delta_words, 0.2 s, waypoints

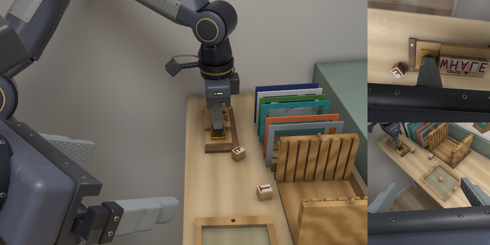R -79 219 234, 51 62 59, 74 4 -67, 110. L 40 436 619, 0 100 0, 1 0 100, 0. Camera 488, -4 57 82, 100 8 0

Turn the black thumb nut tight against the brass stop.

R right 0 tipaway 0 L right 1 up 4 away 1 ccw 18 open 1
